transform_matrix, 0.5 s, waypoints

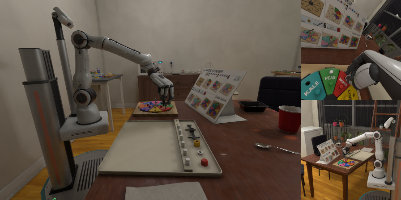R 558 -215 74, 0 0 -100, 56 -83 0, 2, tips 21 55 176, 34 77 178, 8 80 178, -15 61 79, -31 59 72. Base. Camera 214 -1045 336, 27 93 -26, 96 -29 -4
matrix: 0.829 0.559 -0.004 0.558 0.559 -0.829 -0.001 -0.215 -0.004 -0.001 -1.000 0.074; gripper: 0.002; thumb: 0.021 0.055 0.176; index: 0.034 0.077 0.178; middle: 0.008 0.080 0.178; ring: -0.015 0.061 0.079; little: -0.031 0.059 0.072
base: 0.000 0.000 0.000

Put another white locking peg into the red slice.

matrix: 0.829 0.559 -0.003 0.559 0.559 -0.829 -0.002 -0.215 -0.003 0.000 -1.000 0.061; gripper: 0.000; thumb: 0.022 0.064 0.173; index: 0.033 0.074 0.177; middle: 0.008 0.076 0.176; ring: -0.015 0.062 0.079
